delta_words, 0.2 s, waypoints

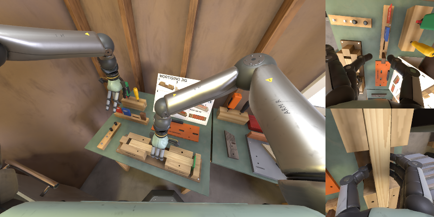R -16 601 227, -6 97 -22, -30 -23 -93, 33, tips 0 -25 144, 23 25 146, 0 25 146, -23 25 146. L -244 442 481, 0 100 1, 31 -1 95, 35, tips 0 27 145, 23 -102 130, 0 -25 147, -23 -103 129. Base. Camera 1523, 0 74 68, 100 0 0

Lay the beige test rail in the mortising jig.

R right 0 tipaway 0 close 15t500526489i500485496m500485496r500485496 L right 0t500500500i500498499m500500500r500500500 B500500500
